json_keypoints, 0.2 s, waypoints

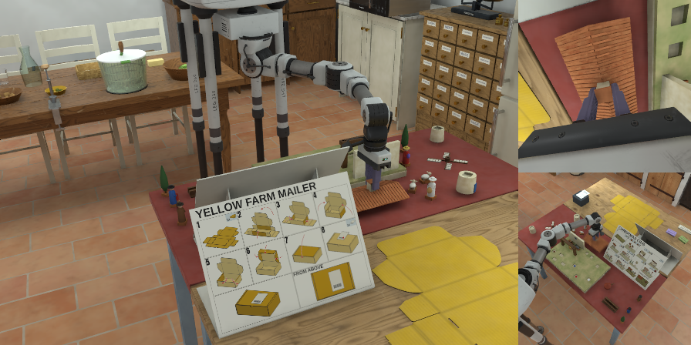R 904 85 73, 0 0 -100, -100 3 0, 26. Base. Camera 2059 -751 847, -82 33 -46, 40 92 -5
{"arm": {"points": [904.9, 84.8, 192.9, 927.2, 83.9, 72.8, 881.7, 85.2, 73.0]}, "base": [0.0, 0.0, 0.000]}

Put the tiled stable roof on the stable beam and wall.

{"arm": {"points": [904.8, 84.8, 209.7, 914.5, 84.3, 89.7, 894.4, 84.8, 89.7]}, "base": [0.1, 0.1, 0.000]}
